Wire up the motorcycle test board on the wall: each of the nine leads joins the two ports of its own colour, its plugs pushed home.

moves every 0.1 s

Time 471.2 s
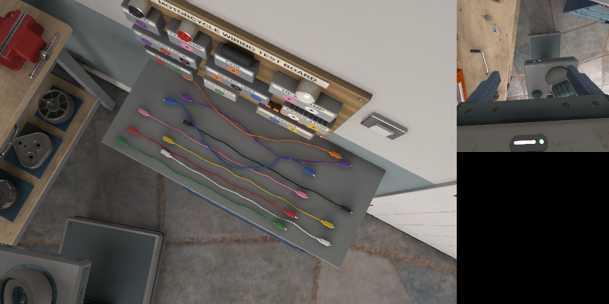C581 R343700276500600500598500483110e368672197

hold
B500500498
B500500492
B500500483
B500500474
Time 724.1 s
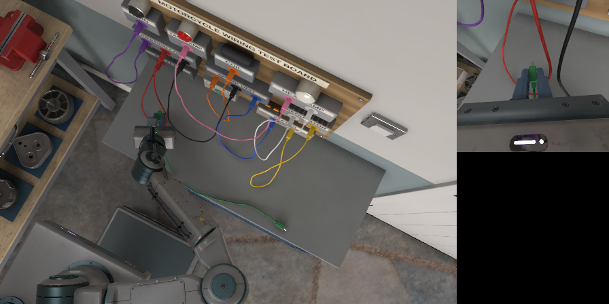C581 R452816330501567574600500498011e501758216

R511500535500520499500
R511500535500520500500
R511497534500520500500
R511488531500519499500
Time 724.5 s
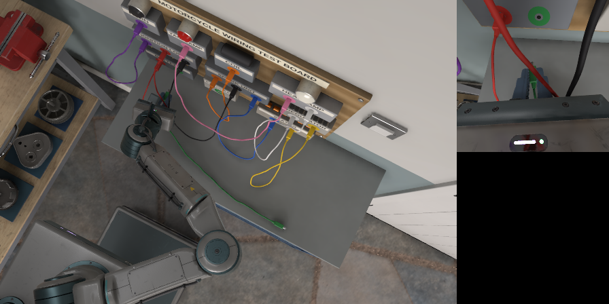C581 R458816346525567570594501466011e497762235

R510479526500516499500
R507476517500510499500
R503480508500505500500
R501488503
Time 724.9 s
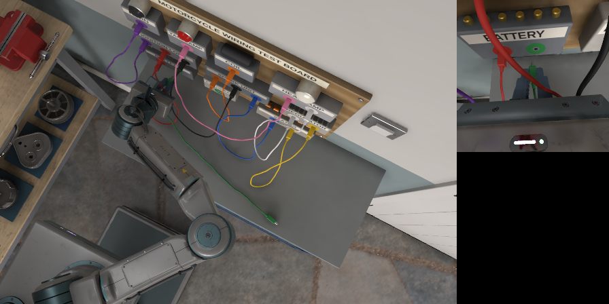C581 R460807352534567566589500454011e493757244

hold
hold
R500500500
hold
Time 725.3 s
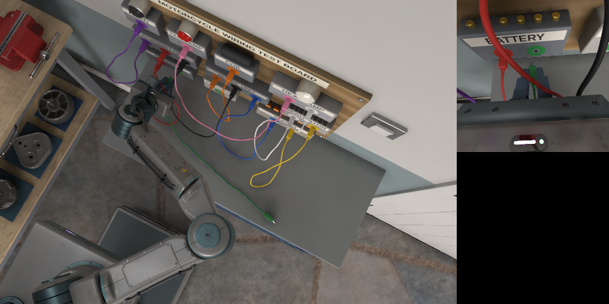C581 R460806352534567566589500454011e492756244

hold
hold
hold
R506496503e501501498
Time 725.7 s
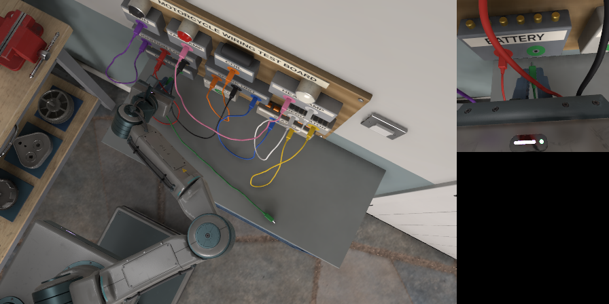C581 R460806352534567566589500454011e492756244

R512493506e500500499
R511495508
R507497509
R504500509
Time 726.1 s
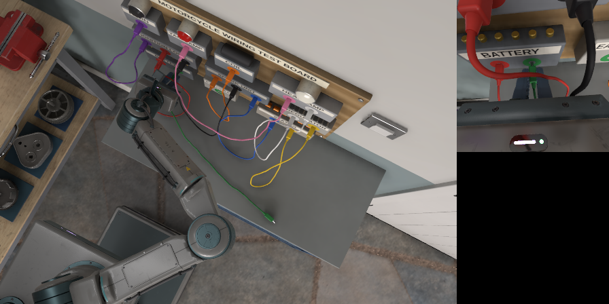C581 R464805356534567566589500454011e492756244

R505500508501500499500
R506500509
R508501511
R509501513502500499500
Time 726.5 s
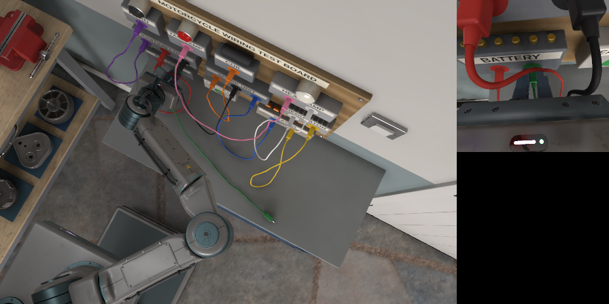C581 R465805357534567566589500454011e492756245

R510501514
hold
R510501513
hold
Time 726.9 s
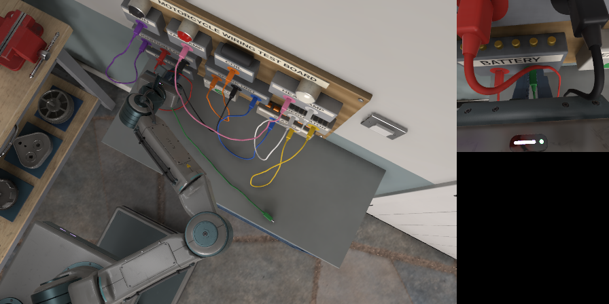C581 R465805358534567566589500454011e491756246

hold
hold
hold
hold
R505500505501500499500
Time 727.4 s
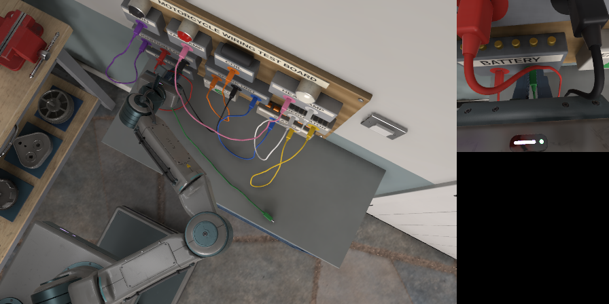C581 R465805358534567566589500454011e492756246

R501500500
R500499499500500499500e500502500
hold
R500499499
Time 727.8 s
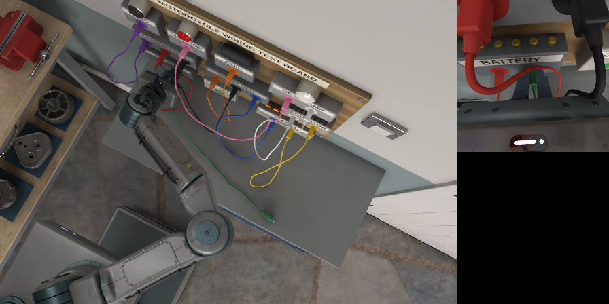C581 R465805358534567566589500454011e492756246

hold
hold
R500499499500500500512
hold
hold
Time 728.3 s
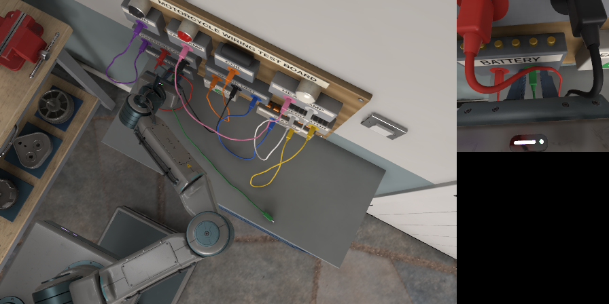C581 R465804358534567566589500454023e492756246

hold
R499500500
R497497495
R493494488
